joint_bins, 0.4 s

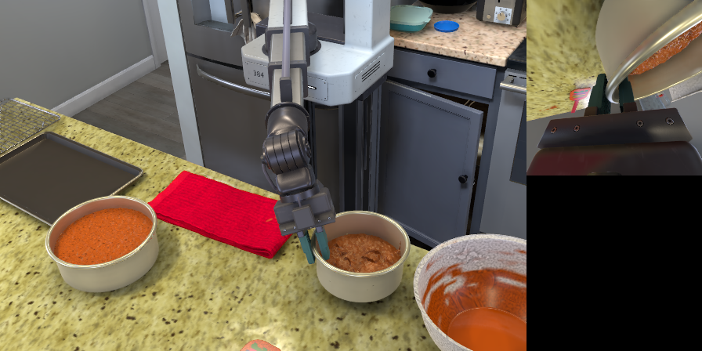R joints -34 145 145 16 -64 -3, 665 467 86, 23 45 -86, -58 78 25, 15. Torso joints 688. Camera 1326 905 817, -63 -52 -58, -59 80 -8

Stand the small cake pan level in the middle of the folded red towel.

129 128 128 134 128 126 0 133
